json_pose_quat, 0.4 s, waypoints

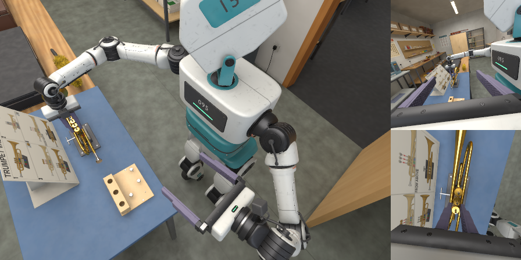R 506 -445 132, 0 0 -100, -99 10 0, 26. L 358 157 450, 10 -99 -13, -99 -9 -6, 128. Base. Camera 507 326 995, -40 -39 -83, -74 67 4
{"right": {"position": [0.506, -0.445, 0.132], "rotation": [0.000, -0.670, 0.742, 0.001], "gripper": 0.026}, "left": {"position": [0.358, 0.157, 0.450], "rotation": [0.426, 0.541, -0.523, 0.502], "gripper": 0.128}, "base": [0.000, 0.000, 0.000]}

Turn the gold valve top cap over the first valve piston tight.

{"right": {"position": [0.506, -0.431, 0.133], "rotation": [-0.002, -0.671, 0.742, -0.001]}}
